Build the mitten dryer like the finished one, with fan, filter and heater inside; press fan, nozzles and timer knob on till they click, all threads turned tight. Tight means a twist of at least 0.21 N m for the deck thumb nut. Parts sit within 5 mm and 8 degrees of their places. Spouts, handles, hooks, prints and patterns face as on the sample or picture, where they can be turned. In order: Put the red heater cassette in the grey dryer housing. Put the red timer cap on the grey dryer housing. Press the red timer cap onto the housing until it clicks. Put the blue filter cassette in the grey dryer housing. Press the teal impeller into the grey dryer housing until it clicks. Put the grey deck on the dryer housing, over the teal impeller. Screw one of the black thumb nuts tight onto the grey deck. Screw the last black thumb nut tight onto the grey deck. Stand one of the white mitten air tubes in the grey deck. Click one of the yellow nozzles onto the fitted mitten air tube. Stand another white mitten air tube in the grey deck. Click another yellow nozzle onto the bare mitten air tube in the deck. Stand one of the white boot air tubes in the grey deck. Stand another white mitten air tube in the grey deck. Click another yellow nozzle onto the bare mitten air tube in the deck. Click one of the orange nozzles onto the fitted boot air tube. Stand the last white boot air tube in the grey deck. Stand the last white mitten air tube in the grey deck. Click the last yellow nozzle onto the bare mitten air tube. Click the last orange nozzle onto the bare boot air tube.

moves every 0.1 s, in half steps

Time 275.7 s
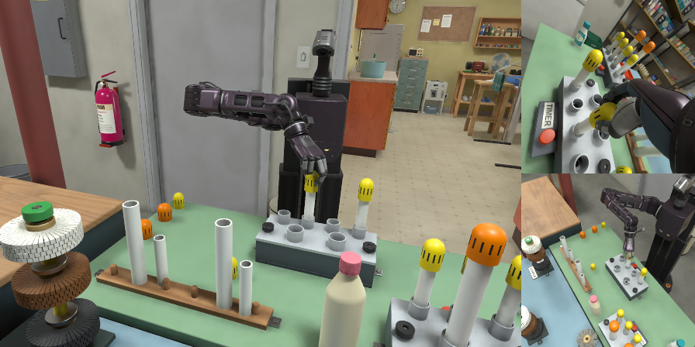C521 R538580463506600497555494417025t513520604i524555605m507560605r491536547l481535542e459539505

R499508496503500503500t501519495i497492498m498489497
R499506496t500499500i500501500m501500500
R499504496t500498500i500503500m501502500
R500486498t500496500i500505500m501504500
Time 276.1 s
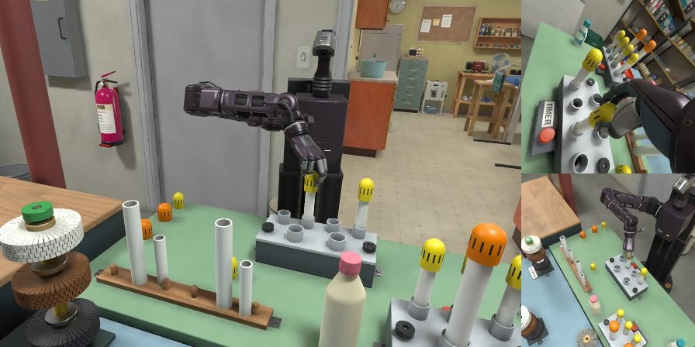C521 R538580462504600498555496417029t513517604i525556605m507562606r491536547l481535542e459539505

R500464498t500489500i500513500m501512499r500500501l500500501
R491442496500504500500t500486500i497517500m500515499r500498505l501498504
R477434491500508500500t500491500i496512500m499508499r500499504l501499503
R448432480500516500500m498501500l501499505e484476533
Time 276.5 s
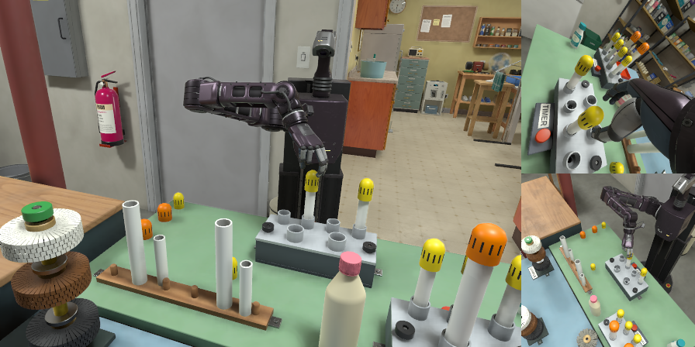C521 R536571461504600498553496415056t513506604i522572605m507575605r491534550l482533545e459535507

R422436470500524502500t500501500i498500500r501498503
R401450461500530502500r501498503l500499503
R394468457500532502500
R391488453500532502500r500500502l500500501
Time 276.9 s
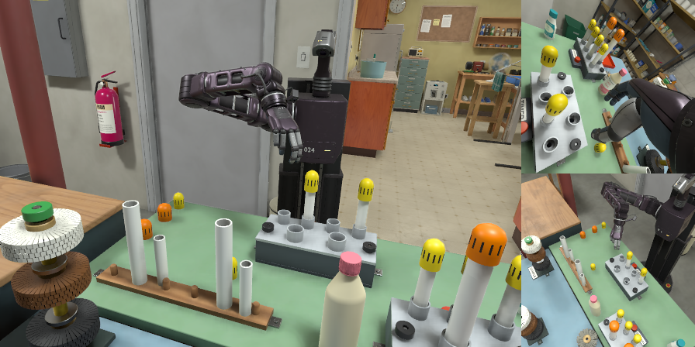C521 R518561454504600498537497407054t513506604i520572605m505573605r492533553l482533549e454534515

R389502454500532502500r500501502l501500501
R390512456500532502500e480514526
R390516456500534502500
R389516454500534502500
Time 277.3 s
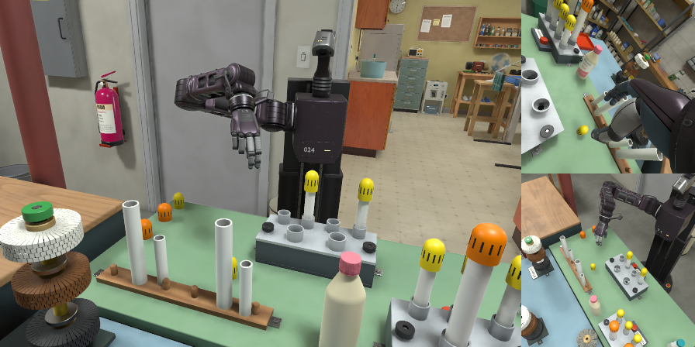C521 R496562445503600498516498401054t513506604i520572605m505573605r492534555l482533550e450537519

R389518454500534502500
R389520454501532504500
R389520454501534504500
R390520456500534502500
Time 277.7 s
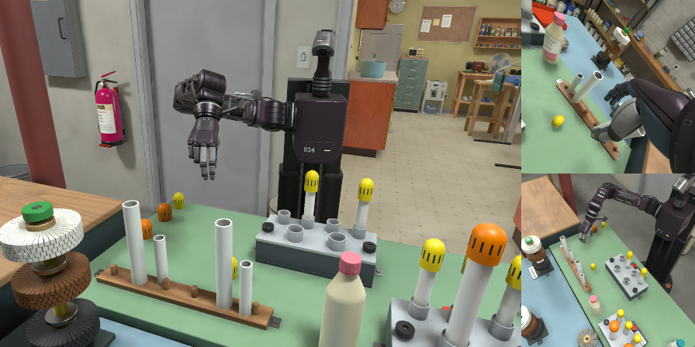C521 R473566436501600499493499400054t513506604i520572605m505573605r492534555l482533550e449540519

R392520455500534502500e508504483
R392522455500532502500e513502476
R391522453500532502500e520502466
R394524455500532502500
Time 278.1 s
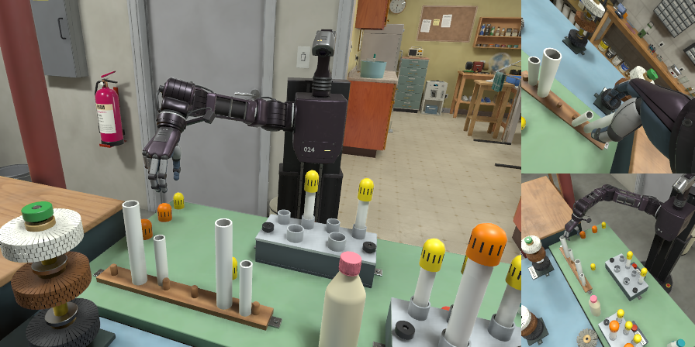C521 R451570427501600500471500404054t513506604i520572605m505573605r492534555l482533550e451541515

R403526459500530502500
R426526469499522502500
R451524479499516502500
R479512489
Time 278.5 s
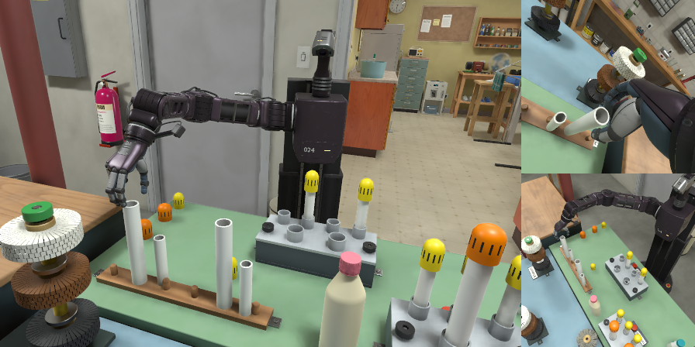C521 R435576420501600500456501410054t513506604i520572605m505573605r492534555l482533550e457543507

hold
R504498501
hold
hold
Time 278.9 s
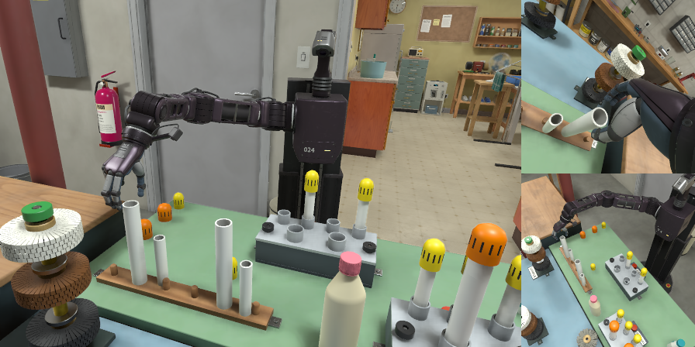C521 R434576419501600500455500411054t513506604i520572605m505573605r492534555l482533550e457544506

R502506501500500502500t500506500i500494500m500495500
R505514503499500502500
R505520503i500494500m500495500
R503520503t500504500i500495500m500495500
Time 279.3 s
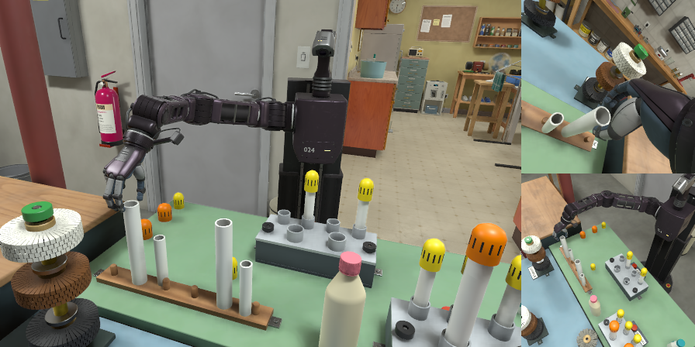C521 R434579419500600500455499411044t513511604i520567605m505568605r492534555l482533550e456545507

R502516501t500504500i500495500m500495500
R502510501t500504500i500495500m500495500
R503504503t500504500i500495500m500495500
R503500503t500504500i500496500m500495500
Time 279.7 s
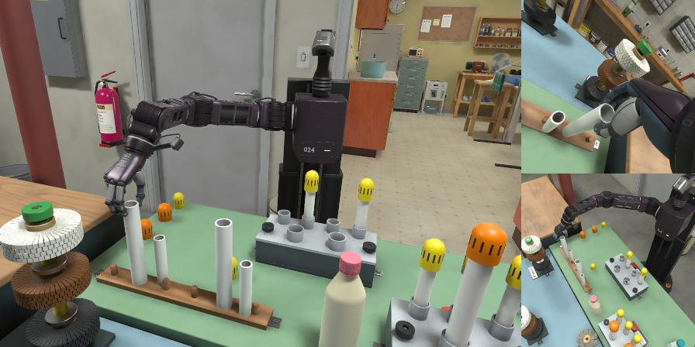C521 R434582419500600500455499411033t513516604i520561605m505562605r492534555l482533550e456546507

Rt500504500i500496500m500495500
Rt500499500i499500500m500495500
Rt500503500i499499500m500498500
R502496501t501512498i499495499m500496498r499500498l500500499
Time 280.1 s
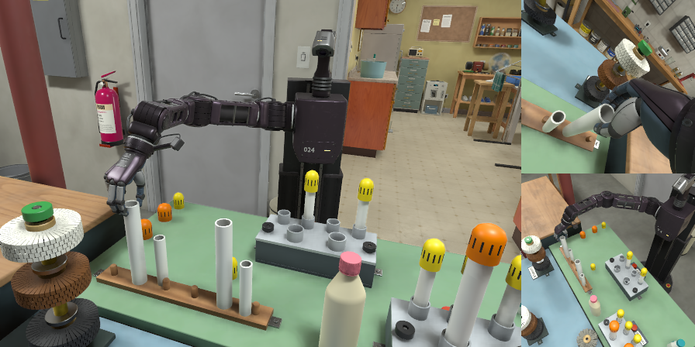C521 R434582420500600500455499411031t513516605i520559605m505558606r492534555l482533550e456546507

R503476503t501520495i499491498m500493497l500500498
R506452507t501515497i499494499m500494498r500500497
R510422514500498500500t501515496i499492498m500492497l501500498
R517406527500496500500i499491498r500500498l501500498e501454512
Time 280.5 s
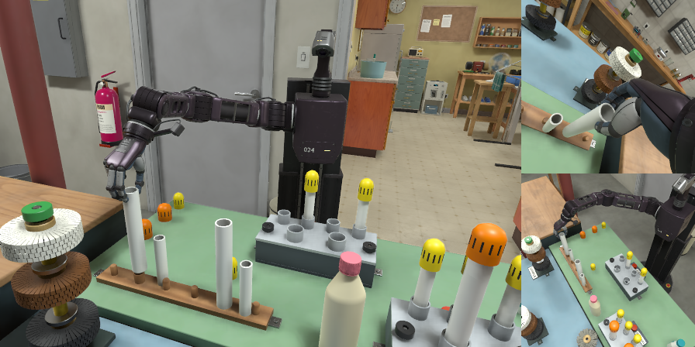C521 R435571421500600500456500410028t513518604i520559605m505559605r492533552l483533548e456543507

R525404541500494500500t501516496r500500498
R535414557500490500500r500500498l500500498
R547432571500486500500t501517496r500500498l500500498e468464568
R557448580500484500500t501519495i499490498m499491497r500500498e467462581
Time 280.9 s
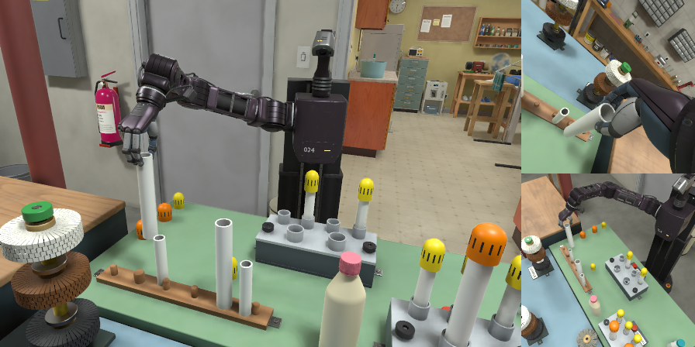C521 R442556432499600499463499407028t513518604i520558605m505558605r492533550l482533545e453535516

R569462586502482500500t502521494i499489497m499490496r500501498l500501498e470464586
R579470585502480500500e475476574
R588476581502480500500m500490497e482482567
R593478573501478498500r499501499l500501499e487490553
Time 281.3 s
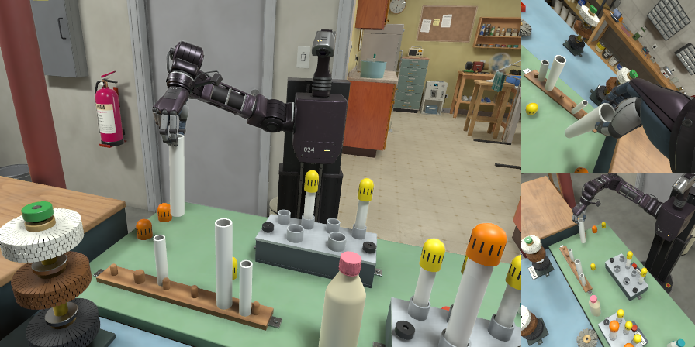C521 R457550448499600499475499403027t512518604i521558605m505558605r492534548l482534544e448529531

R601480563501476498500e492492535
R608482553502476500500e497490521
R613486539502476500500e505484505
R616488528502476500500r500501499e513476493
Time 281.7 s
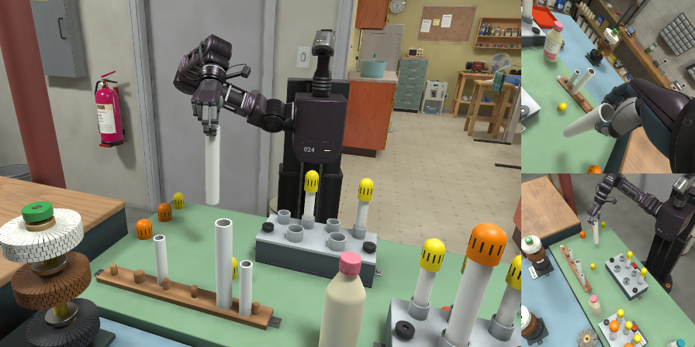C521 R477547458499600499490499400027t512518604i521558605m505558605r491535548l482535543e447527536

R619492513501476498500e522470480
R622494502500476498500e530464470
R621502490501476498500e537464458
R619510480502478500500e543466450
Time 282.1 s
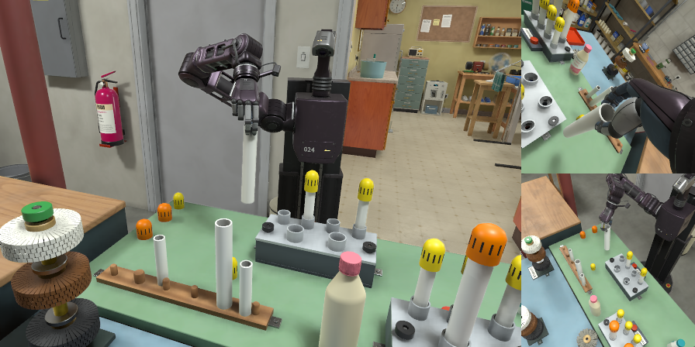C521 R500546458499600500506500400027t512518604i521558605m505558605r491536547l482535543e453520530

R614518469500480500500e549470442
R610522462500480498500e553474439
R603526458500482498500
R591532460500484498500
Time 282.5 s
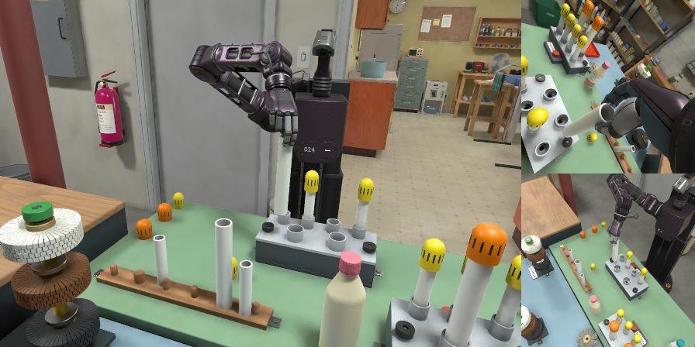C521 R521551450499600500519500402027t512518604i521558605m505558605r491536547l482535543e464514518

R564536469
R539532482498494500500
R516520492
hold
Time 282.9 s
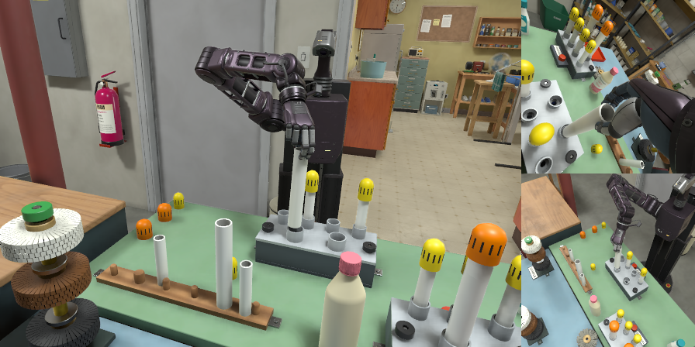C521 R528557446499600499523500403027t512518604i521558605m505558605r491536547l482535543e469515511

R502500501500500498500
hold
Rt504521494i498489497r500501500
R502502501
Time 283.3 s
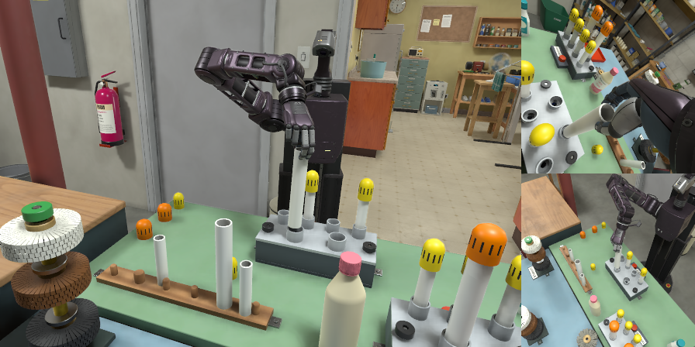C521 R528557446500600499523499403027t513518604i520558605m505558605r491536547l482535543e469515511

R503506503500500498500
R503510503499500496500
R502512501
R502510501
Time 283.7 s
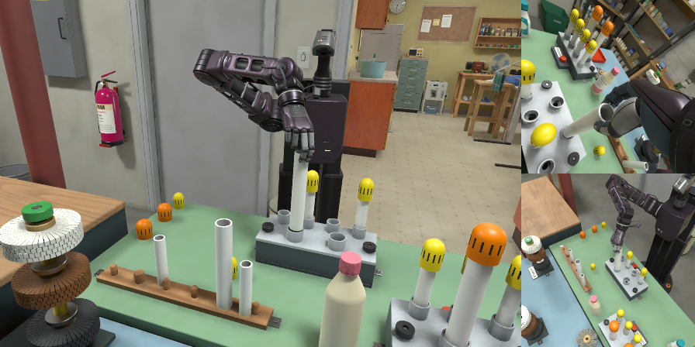C521 R528559447502600499523499403027t515518604i520558605m505557605r491536547l482535543e468516511

R502510501t501521494i498489497
R502512501
R502512501
R502514501
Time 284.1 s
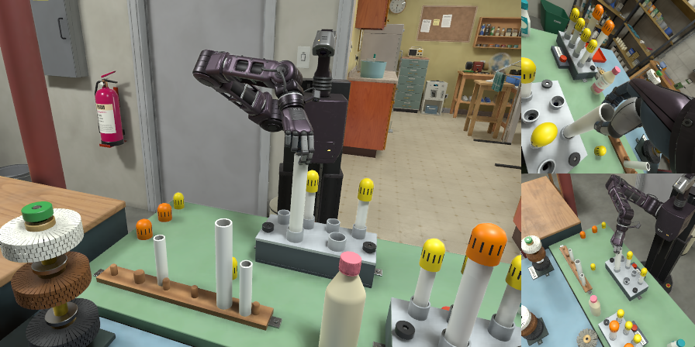C521 R528560447502600499523498403027t514518604i520558605m505557605r491536547l482535543e467517511

R502518501
R502520500
R502522500t500521494
R502498500
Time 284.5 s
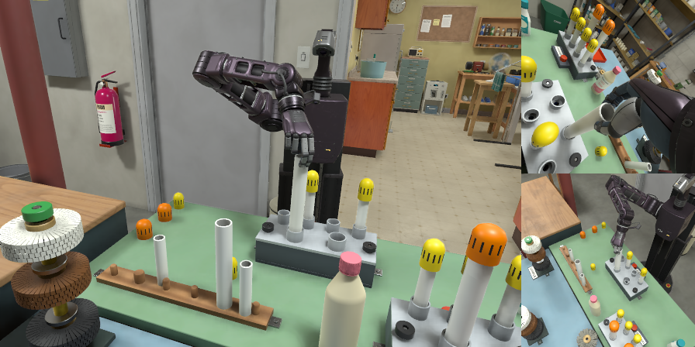C521 R528562447502600498523498403027t514518604i520558605m505557605r491536547l482535543e467517511

hold
R501496498
hold
hold
hold
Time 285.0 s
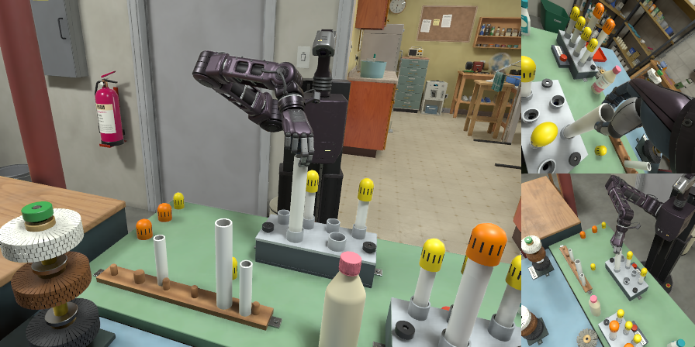C521 R528561447502600499523499403027t513518604i519558605m505557605r491536547l482535543e467517511

R502498501t501529490i498485495m500487495
R502500501t502532488i498483495m500486494
R502504501t502534487i498482494m500484494
R502508501
R502512501
R502516501
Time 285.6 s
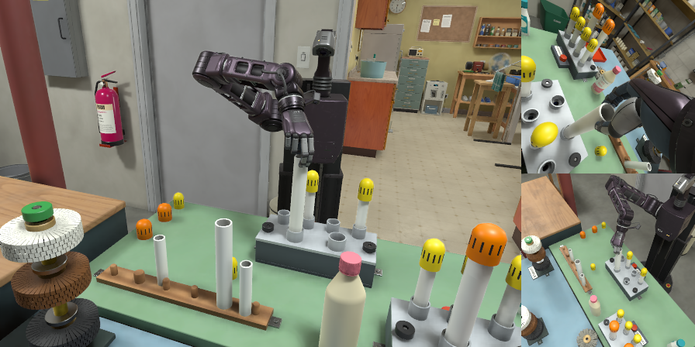C521 R528561447502600498523498403026t513519604i520557605m505557605r491536547l482535543e467517510

R500520502
R500524500
R500526500
R502526500
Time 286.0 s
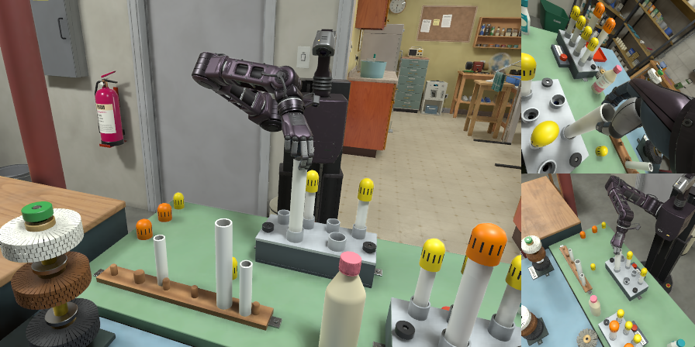C521 R528563447502600498523498403026t511519604i520557605m505558605r491536547l482535543e467518510

R502526500
R500528500
R500528498t506533487m499483493
R500528500
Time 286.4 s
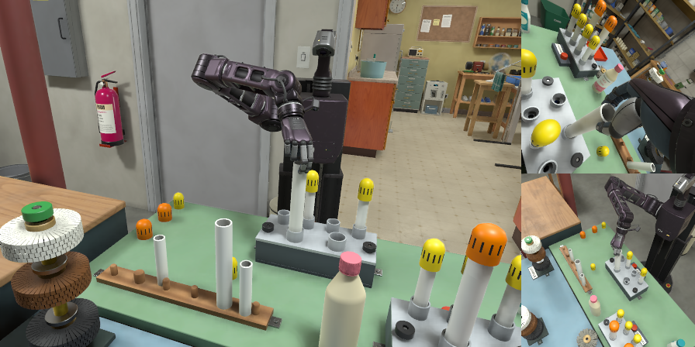C521 R528566447502600498523498403026t511519604i520557605m505558605r491536547l482535543e466519510

R500524500
R500520500
hold
R502516500
hold
Rt504527491i498486496m500487495
R502510500t502511498i499494499m500495499
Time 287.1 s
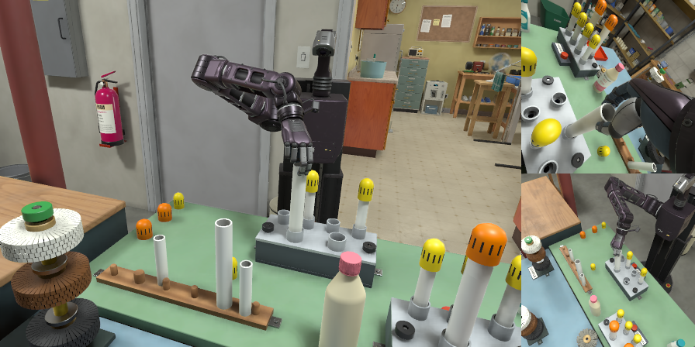C521 R528567447502600498523498403026t512519604i520557605m504558605r491536547l482535543e466520509

R502504500t500499500i500501500m500501500
Rt500497500i500503500m500503500
R500504500t500496500i500505500m500505500
Rt501491500i500512500m500511500r500500502l500499502
